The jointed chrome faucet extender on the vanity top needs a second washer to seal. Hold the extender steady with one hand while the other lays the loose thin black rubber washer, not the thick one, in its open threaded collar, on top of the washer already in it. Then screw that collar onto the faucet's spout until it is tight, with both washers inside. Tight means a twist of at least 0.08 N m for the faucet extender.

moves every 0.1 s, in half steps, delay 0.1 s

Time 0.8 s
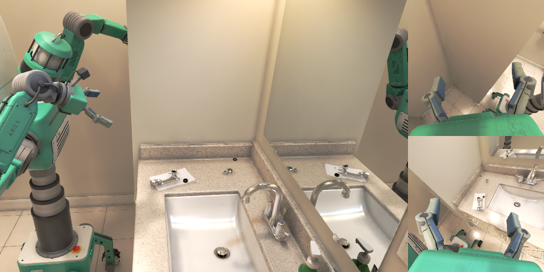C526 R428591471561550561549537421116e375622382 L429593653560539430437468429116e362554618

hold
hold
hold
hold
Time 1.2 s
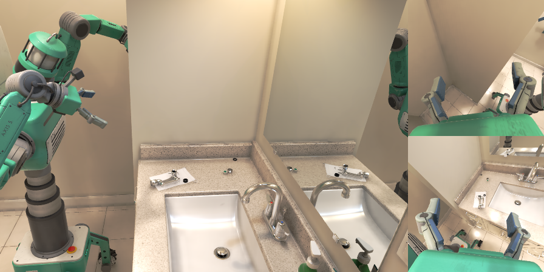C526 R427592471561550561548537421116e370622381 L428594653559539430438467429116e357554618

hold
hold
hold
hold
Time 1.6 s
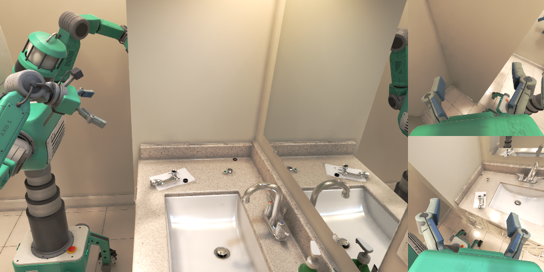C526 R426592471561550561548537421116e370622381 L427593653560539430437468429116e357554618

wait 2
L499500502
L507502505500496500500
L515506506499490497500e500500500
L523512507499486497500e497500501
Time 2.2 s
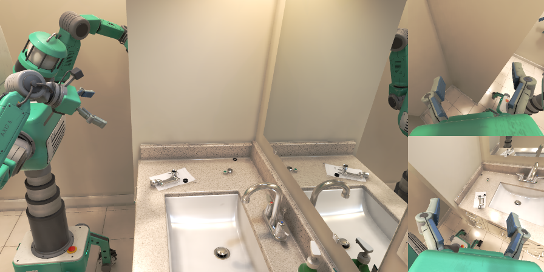C526 R426592471561550561548537421116e370622381 L428594653560539430438468428116e357554617

L531516510497482497500e499500502
L536522514497476497500e500500500
L541526516496472499500e498498499
L544530519496466499500e498500499
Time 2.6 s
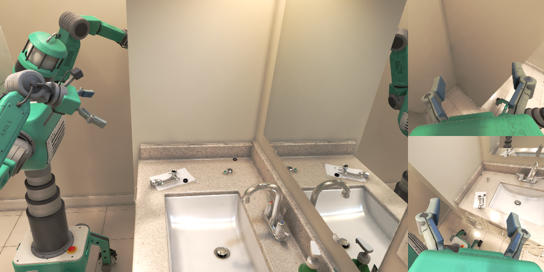C526 R426592471561550561548537421116e370622381 L435598655570536439448468421116e357554618

L547536522494462500500e498500499
L545544523492458503500e498500499
L539550528491454507500e499498497
L532558529490452509500e497498497
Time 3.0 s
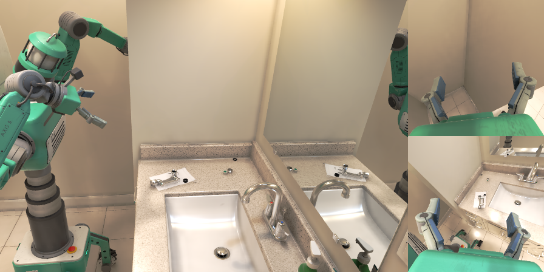C526 R426592471561550561548537421116e370622381 L446606659584535458471463412116e356554618

L523566528491450514500e497498497
L511576528488448519500e496498494
L497584525487446523500e496498494
L480592518487446527500e496498494
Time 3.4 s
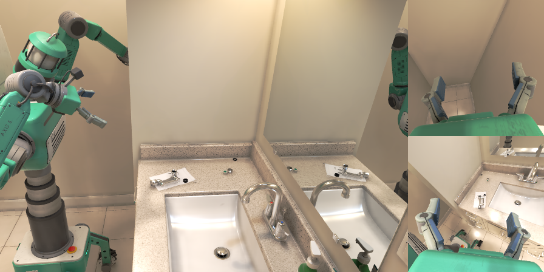C526 R426592471561550561548537421116e370622381 L451621665590541486507455411116e355553618

L463594512490446532500e496496494
L447598505488448536500e495498496
L432596498490452537500e497498497
L418594490491454540500e496498499
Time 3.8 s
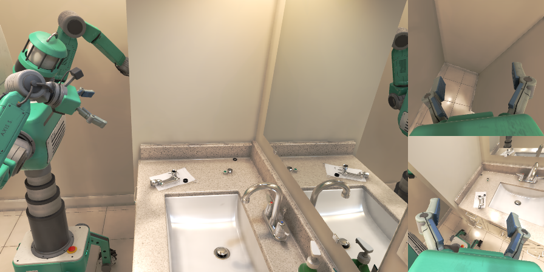C526 R426592471561550561548537421116e370622381 L445642667578561516550454427116e354553618

L408586484492458542500e494498500
L400578477494462545500e494500504
L399566474496466544500e493498506
L396556471495468541500e495498507
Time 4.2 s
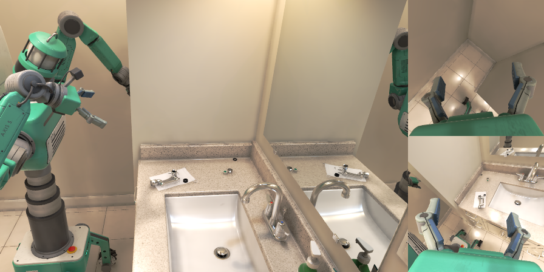C526 R426592471561550561548537421116e370622381 L426661663549581532582470451116e353552616

L400542470498472540500
L406532471499476536500
L416522474499480532500
L427514478498484527500
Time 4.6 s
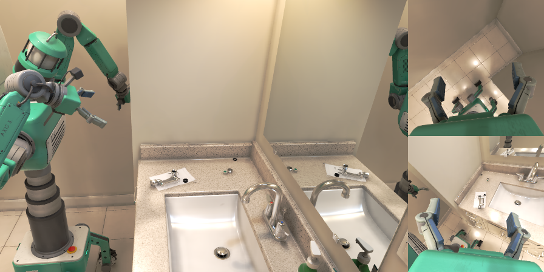C526 R426592471561550561548537421116e370622381 L404671656516591537596495471116e352552616

L440510483500488523500
L456506487499492519500
L471502491499494513500
L486500497
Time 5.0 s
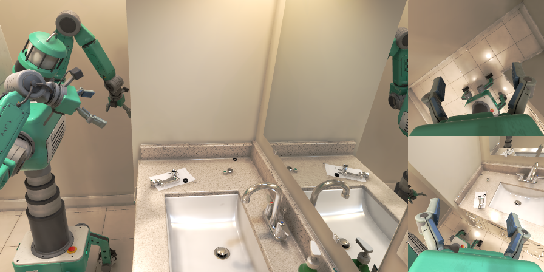C526 R426592471561550561548537421116e370622381 L391674652496593538597512481116e351552616

hold
L497498503
hold
hold
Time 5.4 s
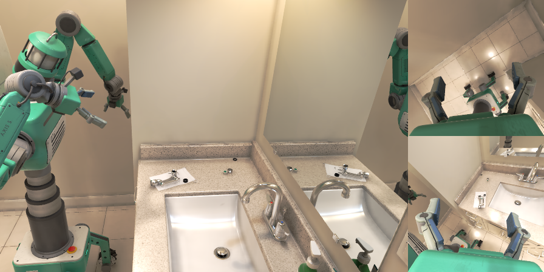C526 R426592471561550561548537421116e370622381 L390674651493592537597515482116e351552616

hold
hold
hold
L497496503
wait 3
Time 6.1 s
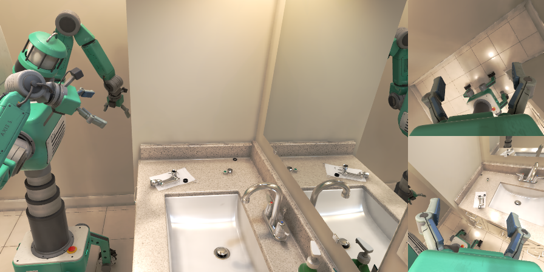C526 R426592471561550561548537421116e370622381 L389674651493592537597515482116e351551617

B500498500
B499492500
B498484500
B498474500
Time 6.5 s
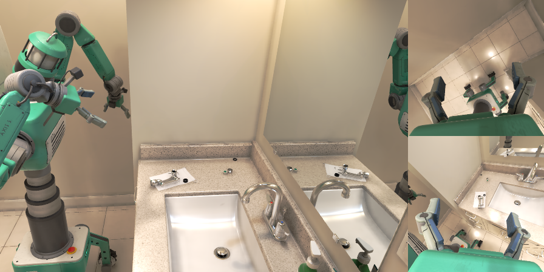C526 R426591470561550561548537421116e370622380 L389674650493593537597514482116e351551615

B497464500
B496456500
B496450500
B496444500
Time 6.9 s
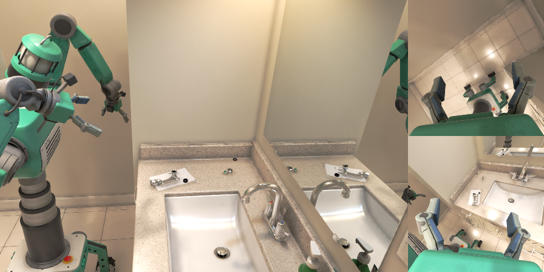C526 R427591454561550561548537421116e371623365 L391674633493593537597515482116e352551600

B495440500
B494435500
B494433500
B494431500
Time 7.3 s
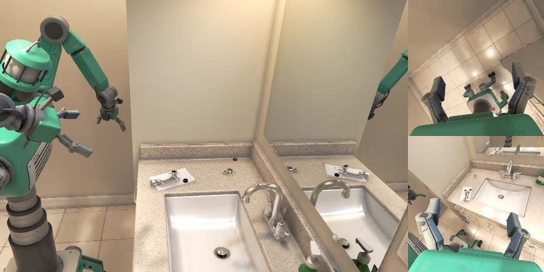C526 R429591426561550561548537421116e373622339 L393674606493593537597515482116e354551574

B494431500
B494432500
B494435500
B495439500
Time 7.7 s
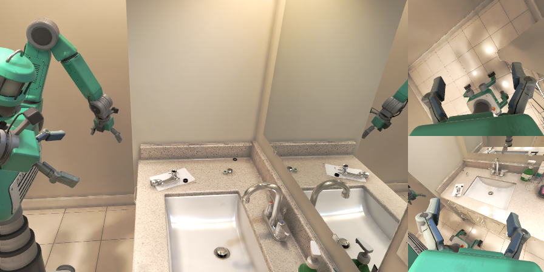C526 R432592396561550561548537421116e375622309 L395673576493592537597515482116e356551545

B495443500
B496450500
B496458500
B497466500
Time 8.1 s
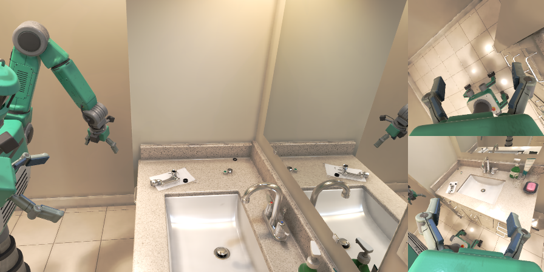C526 R434592371561550561548538421116e378621285 L397673552493592538597515482116e358551520

B498474500
B499483500
B499492500
B506497500
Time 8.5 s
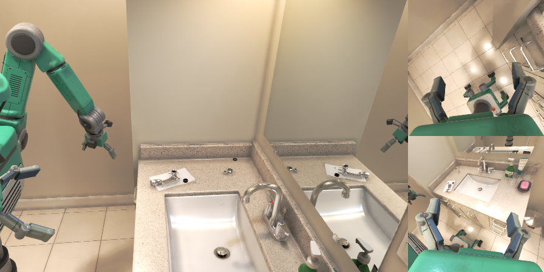C526 R434592362561550561548538421116e379620273 L398673542493592538597515482116e359552509

B518497501
B532494501
B544491501
B553489502
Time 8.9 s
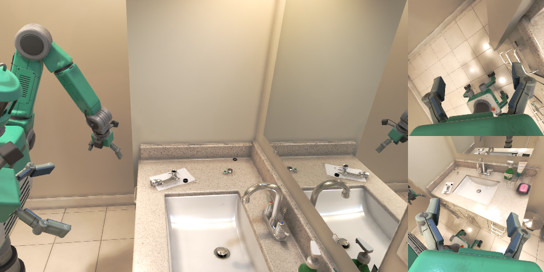C526 R443591364561550561549537421116e387621273 L407674544493593537597514482116e367552508

B557488502
B556489502
B551491502
B541493501
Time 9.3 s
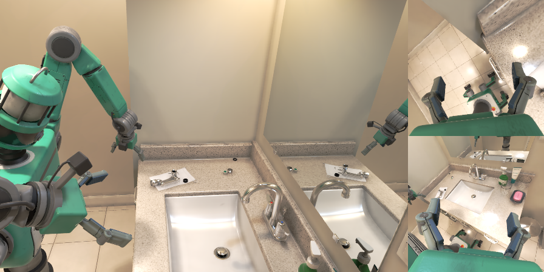C526 R470592361561550562549538421116e411622271 L432673541493592538597515483116e390551507

B529495501
B515498501
hold
hold
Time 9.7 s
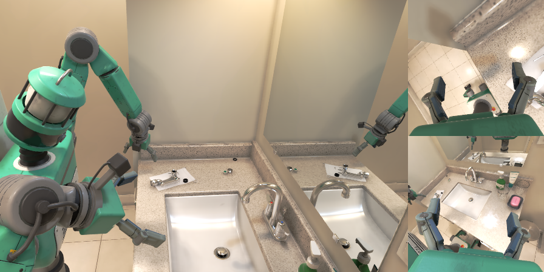C526 R481592362560550562549538421116e425621272 L442674542492592537597515483116e403551507

hold
hold
hold
hold
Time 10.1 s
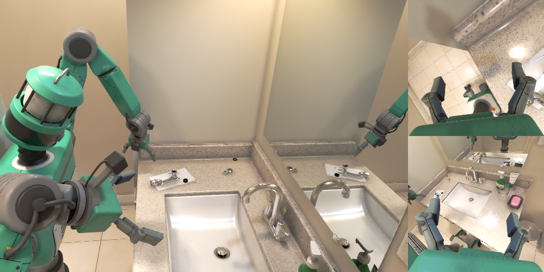C526 R480592363561550562549537421116e425622272 L441674542493593537597515483116e403551507

hold
hold
hold
R497494503 L497496501
R497484503e500488500 L497484501e502488501
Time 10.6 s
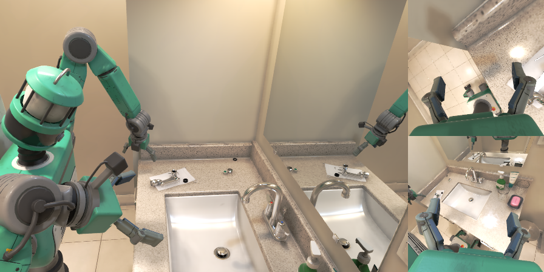C526 R480592362561550562549537421116e425622272 L441674542493592537597515483116e403551507

R497468501e500472500 L497468501e504470500
R497456501e498460499 L499458502e505458498
R497456503e498460499 L497458501e507460498
R497464503e500468500 L497466503e504468500
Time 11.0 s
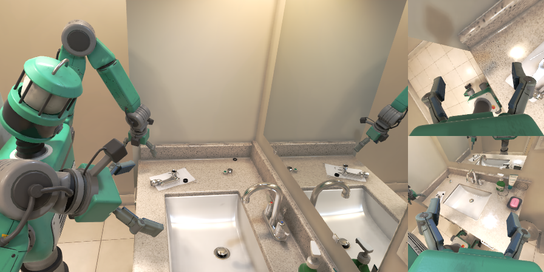C526 R480585362561550562549537421116e425616272 L441667542493592537597514483116e403546507

R497480503e500484500 L497482503e504484500
hold
R497496501
hold
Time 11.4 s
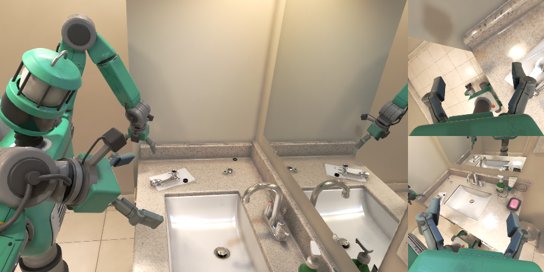C526 R480582362561550562549537421116e425612272 L441664542493592537597515483116e403541507

hold
hold
hold
R497498507503500503500
R497502514507502509500
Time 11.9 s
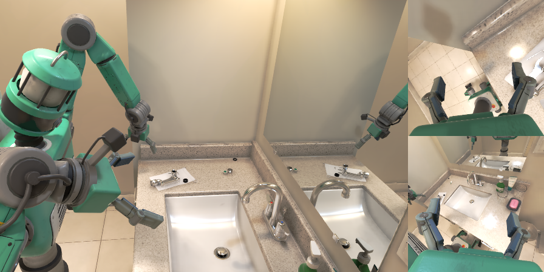C526 R480581362560550562549538422116e425612272 L441663542493592537597515483116e403541507

R497508518510502514500
R498512523514502520500
R497514529518504526500
R497518535520506531500
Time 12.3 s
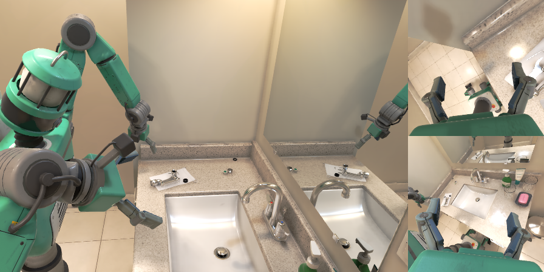C526 R480584366555552565542550425116e426611272 L441663542493592537597515483116e403541507

R496522539522506538500
R494524543526508544500
R494526545528510551500
R492528548527512558500
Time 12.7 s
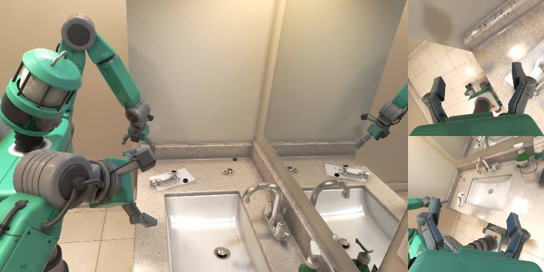C526 R479590375542555572518573434116e429609273 L441663542493592537597515483116e403541507

R492530550530514563500
R489532551529518569500
R489532551527520575500e526498510
R488532553527522581500e531498514
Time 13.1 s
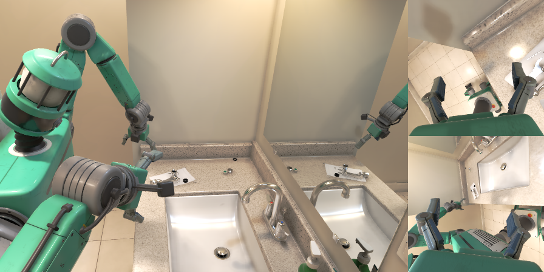C526 R478597385523556580471582451116e432607275 L441663542493592537597515483116e403541507

R488532553525524587500e529498513
R488532553523526592500e529498513
R489532551519528595500e529500513
R490532550516530598500e530500516
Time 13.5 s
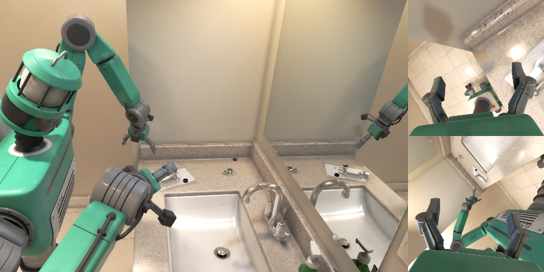C526 R476605397503550586417549474116e439606278 L441663542493592537597515483116e403541507

R492532548512532603500e532502517
R495532547509532604500e532504517
R498534544507532605500e530506516
R499534542504532608500e530506516
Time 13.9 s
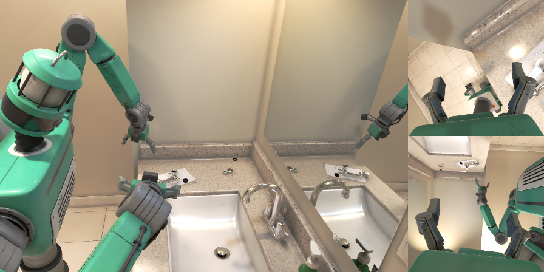C526 R475612407488540591403476498116e446606282 L441663542493592537597515483116e403541507

R500536540502532608500e531510518
R502540539498530606500e533512519
R506542534496530606500e530512518
R509542533494530605500e530514518
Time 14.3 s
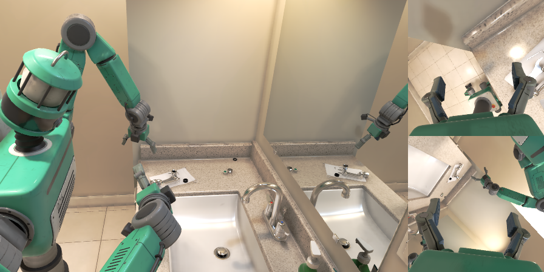C526 R475621415481529594453413517116e452608286 L441663542493592537597515483116e403541507

R508544531494530600500e526512516
R506546528491528597500e526514516
R505548526490526593500e525514518
R506548524490524588500e524516516
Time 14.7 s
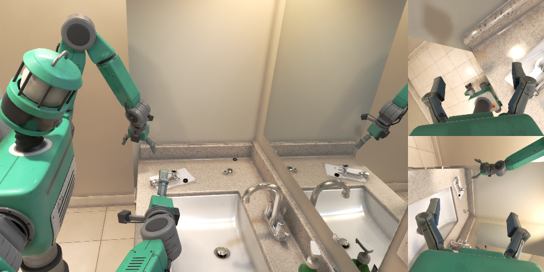C526 R477632422483522596530408526116e458611290 L441663542493592537597515483116e403541507

R505548521490524582500e522518515
R502548518490522576500e519514512
R501546515491522569500e518514515
R499542513491520563500e516514515
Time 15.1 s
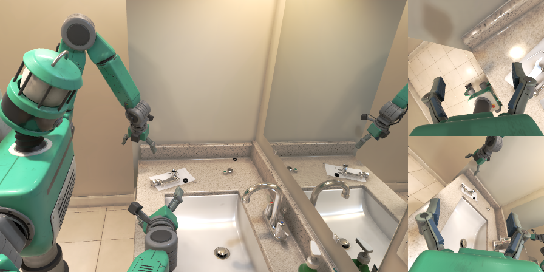C526 R479643426487521597581445522116e463614293 L441663542493592537597515483116e403541507

R498538510491518557500e514512514
R499532508493514547500e512510509
R497530507493512540500e510510506
R498524506494510532500
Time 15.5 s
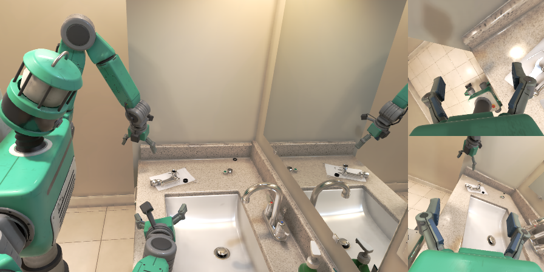C526 R479652428491522597598483513116e466617295 L441663542493592537597515483116e403541507

R496518505495508524500
R497510503496506516500 L497498501
R497504503499504508500
hold
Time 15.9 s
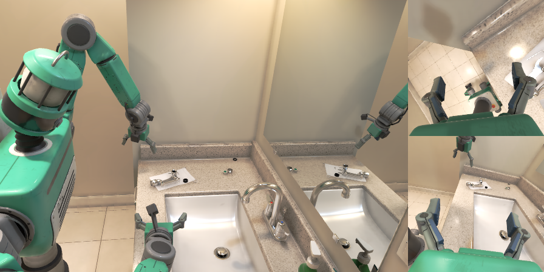C526 R479656428492524597600500508116e467618297 L441663542493592537597515483116e403541507

hold
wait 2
R497496501
R496494500
R495494502
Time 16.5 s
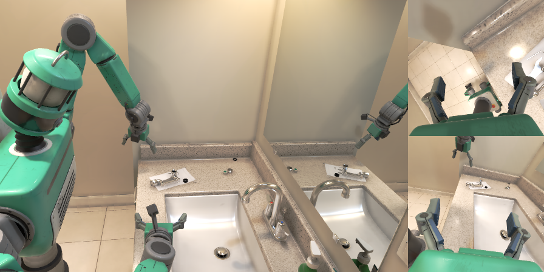C526 R479656428493524597600500508116e467618297 L441663542493592537597515483116e403541507

hold
hold
hold
L516500504503500499460
L538504508505500498460
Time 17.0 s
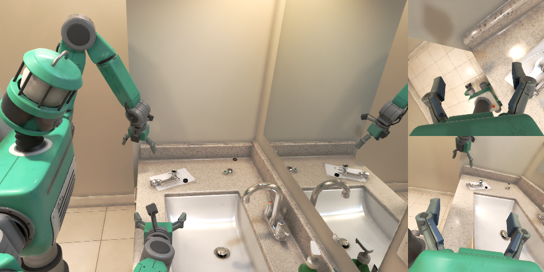C526 R478655429493524597600500508116e467618297 L441663542493592537597515483116e403541507

L558508511510500497460
L570508512512498496500
L585510513514500492460
L597512516514500490460
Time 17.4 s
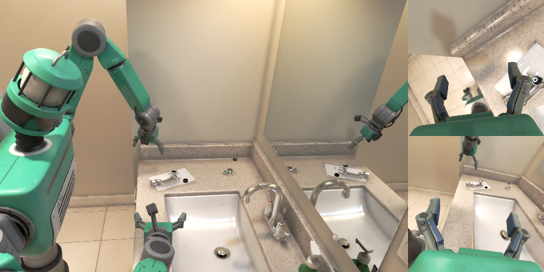C526 R478655429493524597600500508116e467618297 L453665544494590543598514484097e413545503

L602512518516500491460
L604512518518500492460
L604512518518500492460e571554493
L604512518518500492474e567558498
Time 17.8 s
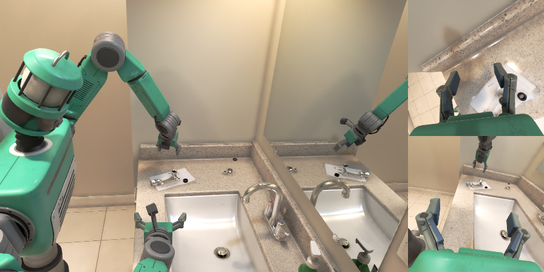C526 R478655429493524597600500508116e467618297 L475668548498584554598511486058e429554498

L604512520516500491500
L604512518516500491500e564564507
L604512518518500492500e562568511
L604512520518500492500e561576502
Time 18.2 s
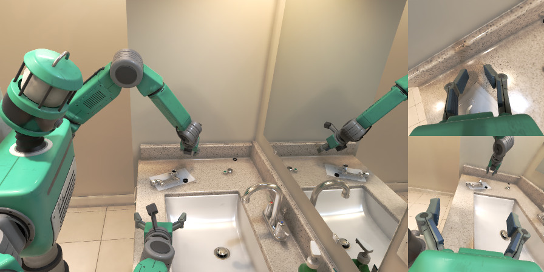C526 R478655428493524597600500507116e467618297 L498671552501577564599508488033e443567499

L604512520518500492500e557584496
L604510518516500491500e554590499
L598510518516500491500
L590508517516500491500
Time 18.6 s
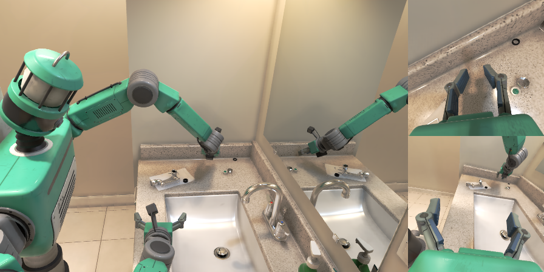C526 R478655428493524597600500507116e467618297 L521675556504569573599505490033e455584499

L577508517515500493500
L569506516513502494500
L557504513510502495500
L545502511508500495500
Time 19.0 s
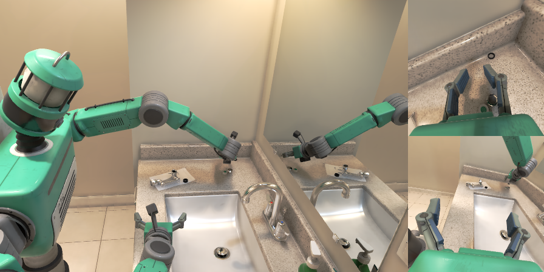C526 R479655428493524597600500507116e467618297 L539677559506560579600502491033e463602502

L531500510506500496500
L521498508
R497496501 L511498504503502499500
hold
